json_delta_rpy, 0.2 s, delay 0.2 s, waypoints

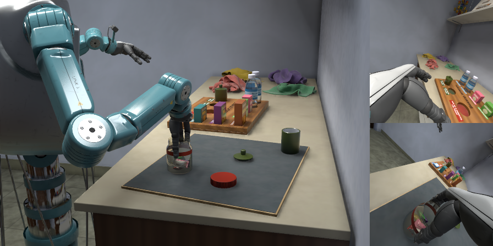R 386 -209 77, 0 0 -100, 52 85 0, 76, tips 15 -1 126, 24 97 127, 6 81 125. L 429 430 247, 71 -41 -57, -50 -86 0, 96, tips 15 12 123, 21 -106 124, 4 -106 125. Base. Camera 55 -1308 484, 29 92 -28, 95 -31 -2

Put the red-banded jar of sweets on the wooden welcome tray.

{"right": {"position": {"x": 0.4, "y": 0.5, "z": 58.9}, "grip": 0.61, "thumb": {"thumb_x": -0.2, "thumb_y": 11.4, "thumb_z": 1.5}, "index": {"index_x": 0.1, "index_y": -2.2, "index_z": 0.2}, "middle": {"middle_x": 0.0, "middle_y": -10.1, "middle_z": -2.0}}, "left": {"position": {"x": -0.1, "y": 0.2, "z": 0.0}, "rotation": {"roll": 0.2, "pitch": 0.4, "yaw": 0.0}}, "base": {"forward": 0.1, "left": 0.7, "turn_left": 0.0}}
